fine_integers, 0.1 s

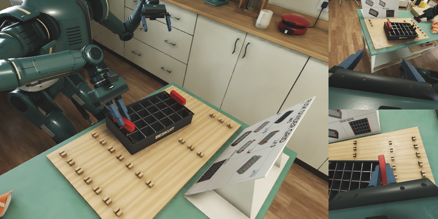R 433 -323 145, 59 -25 -76, -38 -92 0, 15. L 377 256 228, 46 -69 -56, -83 -55 0, 110. Base. Camera 625 -815 633, -11 77 -63, 96 24 12
43342,-32267,14548,27757,-5555,10129,1512,37688,25550,22803,21546,-11557,11375,11000,0,0,0

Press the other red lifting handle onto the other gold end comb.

41924,-29851,13989,26959,-7397,9782,31,37681,25581,22827,21539,-11557,11375,11000,-6,-1,0
